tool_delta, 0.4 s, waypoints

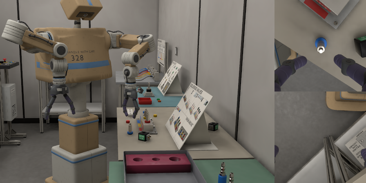R -363 409 1555, 0 100 -1, 71 0 70, 126, tips 0 -74 146, 0 74 147. L -33 465 1772, -1 100 0, 68 1 -73, 42, tips 0 30 146, 0 -29 146. Base. Camera 1426, 0 19 98, 100 -1 0

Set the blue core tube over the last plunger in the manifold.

R500500501 L499500505500500500494t500495500i500504500 B500500500
